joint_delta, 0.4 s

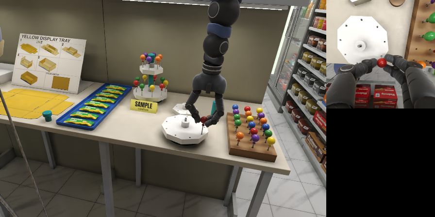R joints -39 124 -50 121 5 -6 -135, 244 -722 78, 1 0 -100, -41 -91 -1, 15, tips 0 -19 176, 15 19 178, -15 17 177. Torso joints 880. Base. Camera -384 -432 464, 87 -19 -46, -19 -98 5

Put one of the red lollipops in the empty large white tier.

R495489509495494496498485t500510496i500490497m500493498 B500500500
